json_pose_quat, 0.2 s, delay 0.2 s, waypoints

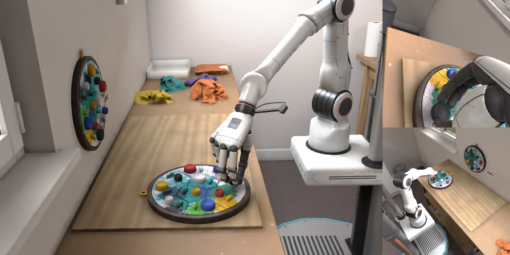R 444 337 76, 2 3 -100, 58 81 3, 31, tips 21 40 176, 34 91 178, 8 92 178, -14 60 80, -31 59 73. Base. Camera 521 1427 679, 5 -93 -37, -100 -4 -4
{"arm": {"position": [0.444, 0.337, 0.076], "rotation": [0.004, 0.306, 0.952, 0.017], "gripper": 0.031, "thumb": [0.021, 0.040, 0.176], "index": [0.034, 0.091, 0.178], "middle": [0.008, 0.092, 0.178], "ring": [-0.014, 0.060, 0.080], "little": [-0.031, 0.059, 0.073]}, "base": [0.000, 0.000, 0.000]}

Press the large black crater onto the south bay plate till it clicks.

{"arm": {"position": [0.444, 0.336, 0.066], "rotation": [0.004, 0.307, 0.952, 0.014], "gripper": 0.017, "thumb": [0.023, 0.055, 0.173], "index": [0.033, 0.084, 0.176], "middle": [0.008, 0.084, 0.175], "ring": [-0.014, 0.061, 0.080], "little": [-0.030, 0.058, 0.074]}}
